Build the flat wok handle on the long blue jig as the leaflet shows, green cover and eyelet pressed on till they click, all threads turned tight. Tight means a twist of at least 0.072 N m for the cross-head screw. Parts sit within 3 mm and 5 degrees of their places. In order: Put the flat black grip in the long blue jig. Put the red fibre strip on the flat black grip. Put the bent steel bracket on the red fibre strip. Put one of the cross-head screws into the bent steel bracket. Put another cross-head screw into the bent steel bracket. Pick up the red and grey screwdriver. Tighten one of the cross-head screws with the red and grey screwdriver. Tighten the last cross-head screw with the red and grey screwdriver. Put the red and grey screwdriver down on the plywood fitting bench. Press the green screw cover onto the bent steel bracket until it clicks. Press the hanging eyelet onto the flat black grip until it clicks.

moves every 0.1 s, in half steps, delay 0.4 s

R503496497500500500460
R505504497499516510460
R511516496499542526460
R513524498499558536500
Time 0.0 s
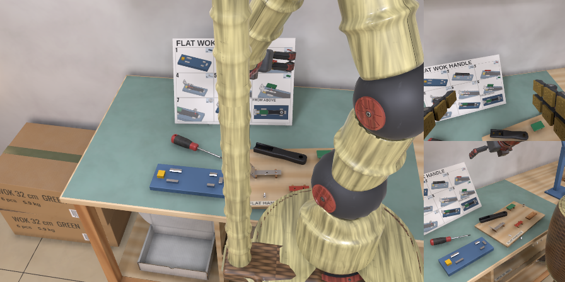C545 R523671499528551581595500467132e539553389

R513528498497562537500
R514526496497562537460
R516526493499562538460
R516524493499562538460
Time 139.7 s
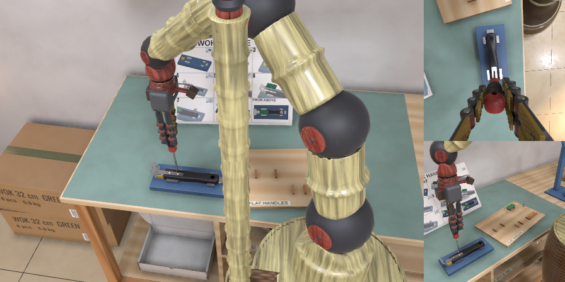C545 R456720480499600501455500411031e513591415

R503504497497612500500
R503504497499612502500
R504504495499612502500
R502504494499612502500
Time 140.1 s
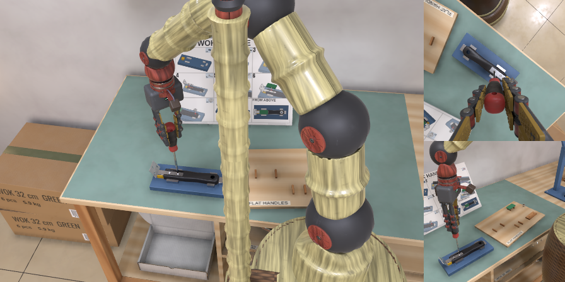C545 R456720480500600501404500472031e514591415

R501504496499612502500
R501504496499610502500
R503504497499610502500
R503504497499612502500
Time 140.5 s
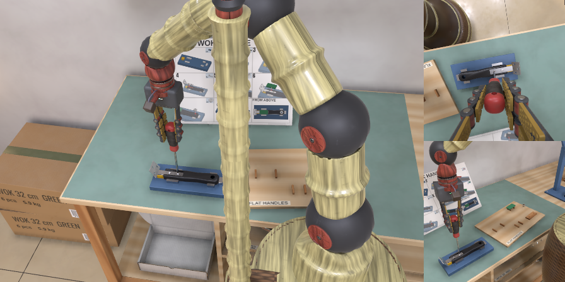C545 R456720480500600501415500552031e514591415

R503504497499604502500
R501504496499566502500
hold
hold
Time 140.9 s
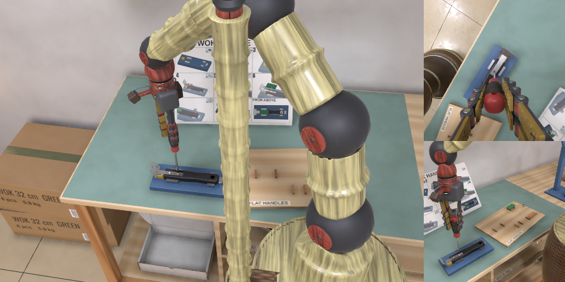C545 R456720480500600501480499598031e513591415

hold
R503494497
R503486497499494502500
R503484497499456502500
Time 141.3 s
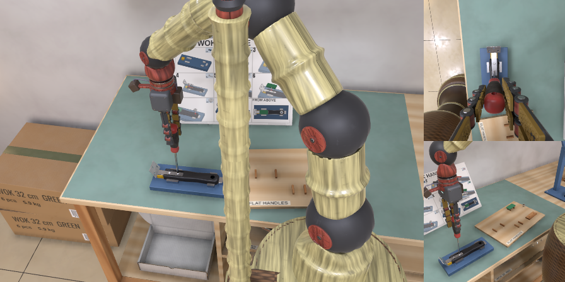C545 R456720480500600501519499598031e513591415

R503488497500414500500
R501494498500394500500
R501496498500390500500
R501496498500390500500
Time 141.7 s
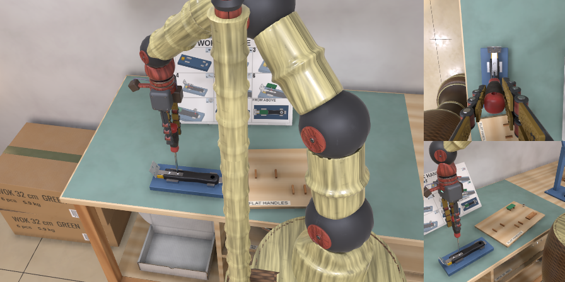C545 R456719480500600500505500600031e514591414

R501496498500390500500
R501496498500390500500
R503496497500390500500
R503496497502390501500
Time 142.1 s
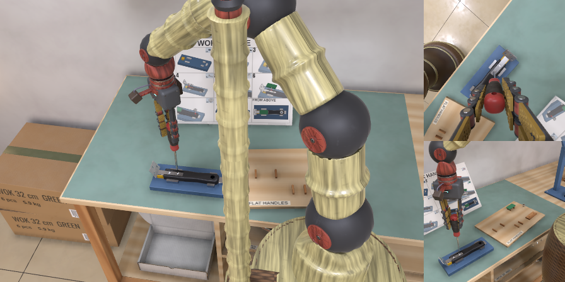C545 R456719480500600500439500579031e514591414

R503496497502392501500
R501496498500392500500
R501496498500390500500
R501496498500390500500
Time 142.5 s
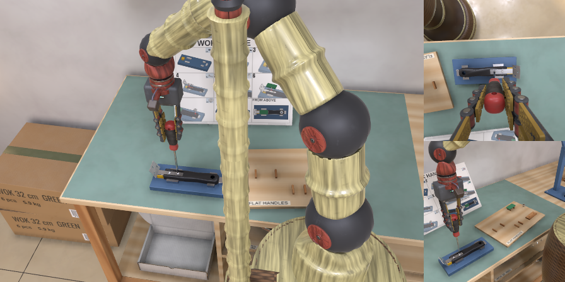C545 R456719480500600500400500499031e514591414

R503496497501390498500
R503496497501390498500
R501496496500390500500
R501496498500390500500
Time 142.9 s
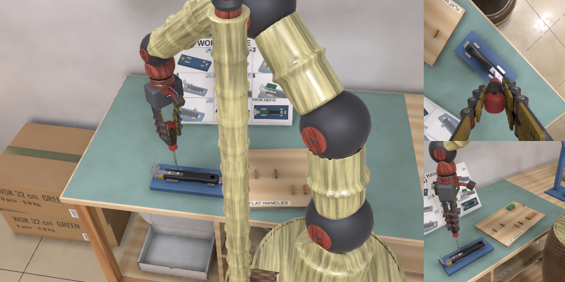C545 R456719480500600500425500433031e514591414

R501496498502390501500
R501496498502390501500
R503496497500390500500
R501496498500390500500
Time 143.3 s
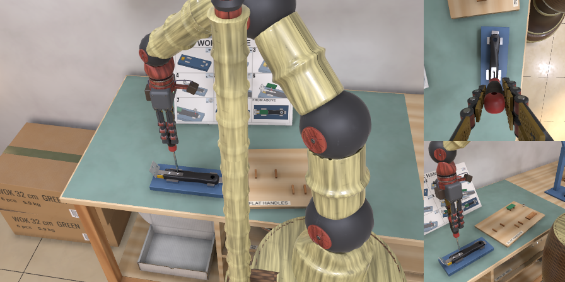C545 R456719480500600500498500400031e514591414

R501496498500390500500
R503496497500390500500
R503496497500398500500
R503496497500436500500
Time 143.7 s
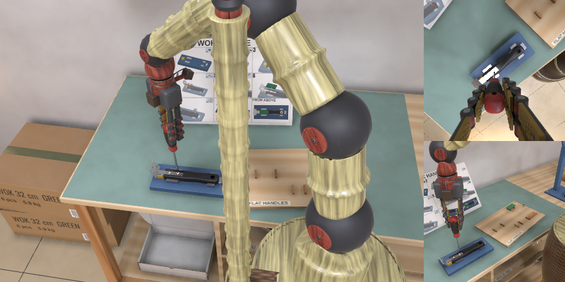C545 R456719480500600500573500431031e514591414

hold
R500496497502496501500
Re489498509
R503496497500500500500
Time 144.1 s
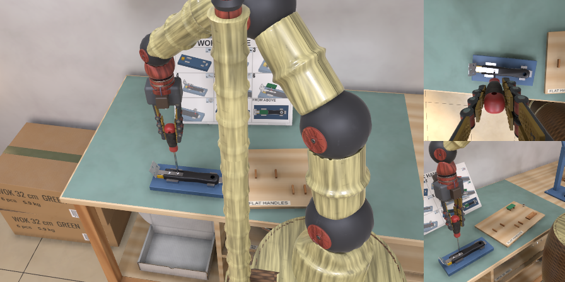C545 R456719480500600500600500503031e514591414

R501496498
R501498498
R501506498
R503514500500506500500
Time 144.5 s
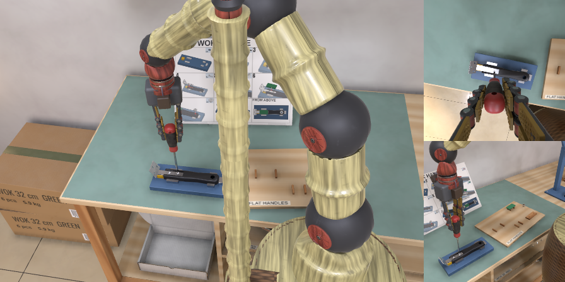C545 R456719480500600500600500505031e514590414

R503510500500546500500
R503506497500588500500
R503506497500606500500
R503504497500610500500
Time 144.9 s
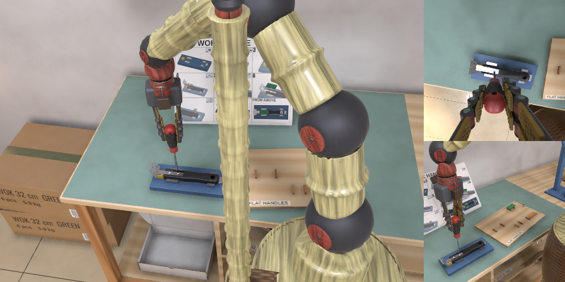C545 R456720480500600500600500503031e513591415

R503504497500610500500
R503504497500610500500
R503504497500612500500
R503504497498612499500
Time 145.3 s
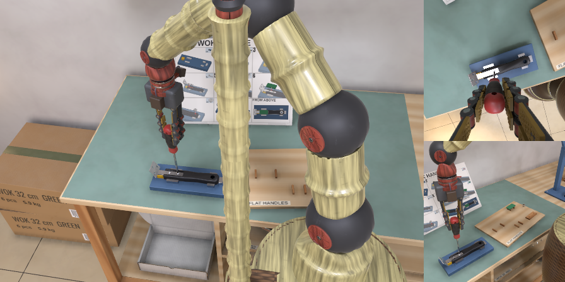C545 R456720480500600500577500436031e513591415

R503504497498610499500
R503504497498610499500
R504504495500612500500
R504504495500612500500
